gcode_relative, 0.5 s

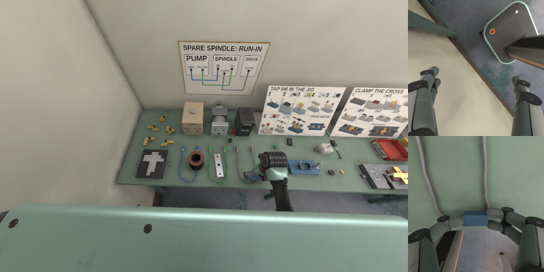R 332 -260 884, 0 0 -100, -1 -100 0, 35, tips 0 -27 130, 12 25 131, -12 25 131. L 108 331 832, 0 0 -100, -64 -77 0, 126, tips 0 75 145, 12 -74 147, -12 -74 147. Base. Camera 120 3 1609, 54 2 -84, 3 -100 0

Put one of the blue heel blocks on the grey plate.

T1 G91 G1 X-7.9 Y-44.5 Z40.2 A0.2 B0.2 C24.5 S19.9
T1 M100 (thumb) 0.0 1.3 -1.8
T1 M100 (index) 0.0 -1.3 -0.9
T1 M100 (middle) 0.0 -2.8 -1.6
